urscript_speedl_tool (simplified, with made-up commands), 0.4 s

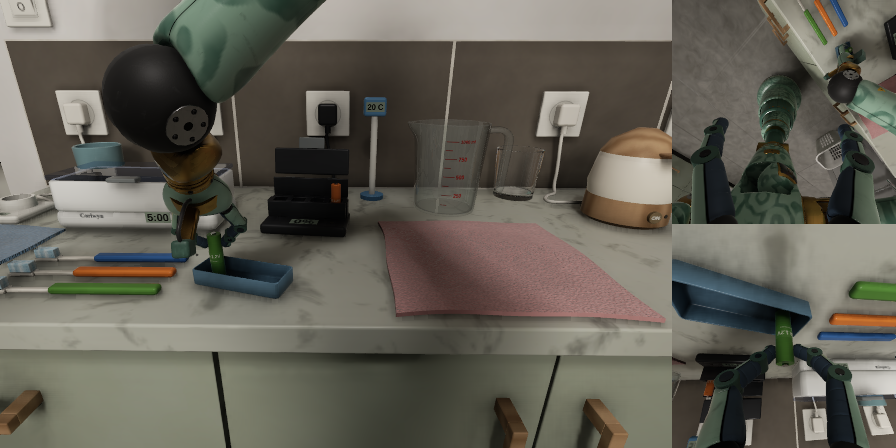R -127 149 345, -8 82 56, -99 0 -14, 10, tips 0 -10 96, 0 11 97. L -204 -156 158, 0 100 0, 72 0 70, 83, tips 0 50 96, 0 -49 97. Camera 196, 0 35 94, 100 0 0

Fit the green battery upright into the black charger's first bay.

right: speedl(in_tool([-0.029, 0.000, -0.040, 0.00, 0.00, 0.00]), a=5)
right: rq_move(255)
right: set_thumb([0.000, 0.000, 0.000])
right: set_index([0.000, 0.000, 0.000])
left: speedl(in_tool([0.000, 0.000, 0.000, 0.00, 0.00, 0.00]), a=5)
left: rq_move(0)
left: set_thumb([0.000, 0.000, 0.000])
left: set_index([0.000, 0.000, 0.000])
